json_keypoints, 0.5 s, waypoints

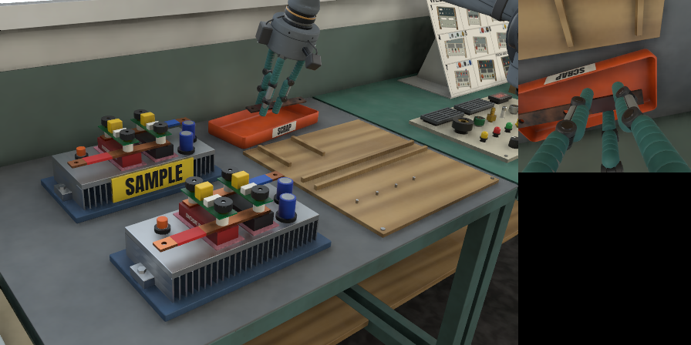R 72 -736 76, 10 -26 -96, 82 56 -7, 30. Camera 829 139 494, -58 -68 -45, -78 63 6
{"arm": {"points": [59.8, -704.0, 191.4, 51.0, -750.0, 78.1, 92.6, -721.6, 74.6]}}

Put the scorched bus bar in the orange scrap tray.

{"arm": {"points": [48.6, -725.9, 182.3, 46.3, -781.3, 73.6, 83.2, -755.8, 69.1]}}
